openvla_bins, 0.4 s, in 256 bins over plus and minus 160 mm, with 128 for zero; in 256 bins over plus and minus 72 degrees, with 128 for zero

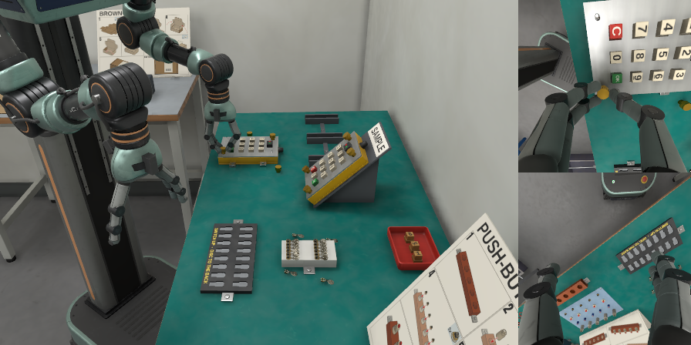R -199 74 790, 4 84 54, 61 -45 66, 126, tips 0 -75 146, 12 74 147, -12 74 147. L -105 -76 1295, 4 85 53, 98 6 -17, 10, tips 0 15 146, 12 -13 147, -12 -11 147. Base. Camera 679, -4 -84 -54

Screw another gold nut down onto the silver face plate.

128 128 128 128 128 128 255 128 128 128 128 128 128 128 128 128 128 126 128 124 56 82 38 128 132 128 128 125 128 128 125 128 128 128 128
